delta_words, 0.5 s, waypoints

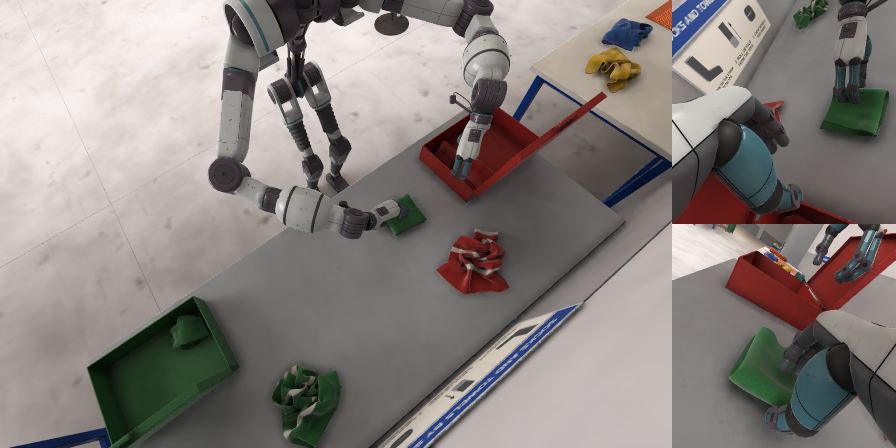R 136 1134 550, 27 95 14, 85 -30 43, 51, tips 22 22 153, 30 94 154, 6 94 154. L 367 972 673, 0 100 0, 24 0 97, 55, tips 21 -20 153, 30 -95 154, 6 -96 155. Base. Camera 1988, -6 90 42, 100 7 0

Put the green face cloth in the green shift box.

R right 2 down 5 away 1 tipaway 0 open 1t500499500i500501500 L down 1 open 1t500500500m500500500 B500500500
